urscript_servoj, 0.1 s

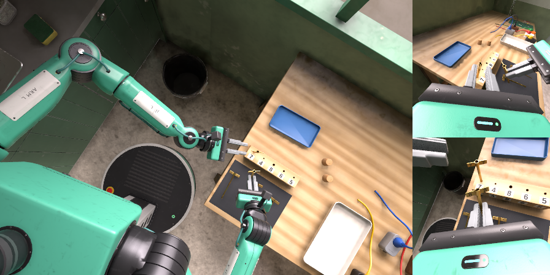R joints -53 28 35 134 -122 51 -21, 309 -442 91, 65 17 -74, 24 -97 -2, 7. L joints 70 -9 -113 90 -12 -28 -88, 397 -364 145, 20 -92 -35, -98 -21 0, 19. Torso joints 722. Camera 324 -252 1017, 7 2 -100, 37 -93 0
servoj([-0.9240, 0.4891, 0.6032, 2.3355, -2.1343, 0.8823, -0.3608]) # right
rq_move(239) # right
servoj([1.2297, -0.1610, -1.9707, 1.5769, -0.2126, -0.4809, -1.5438]) # left
rq_move(210) # left
set_torso([0.722])

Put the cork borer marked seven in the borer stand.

servoj([-0.9010, 0.4783, 0.6393, 2.2510, -1.9188, 0.7814, -0.5859]) # right
rq_move(255) # right
servoj([1.3066, -0.1153, -1.9654, 1.6962, -0.1592, -0.5276, -1.5447]) # left
set_torso([0.721])
